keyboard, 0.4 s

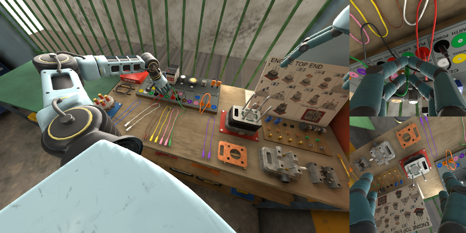R 355 172 272, 0 100 0, -74 0 68, 112, tips 19 -66 131, 19 66 131, -19 66 131, -19 -66 131. L -62 498 554, 23 95 22, -74 3 67, 0, tips 19 7 130, 19 -6 130, -19 -10 131, -19 9 131. Base. Head 43 54. Camera 1400, 0 81 59, 100 0 0

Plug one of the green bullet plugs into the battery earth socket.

L> a3 f6 s4 thumb 0 -2 0 index 0 2 -1 middle 0 2 -1 ring 0 -2 -1
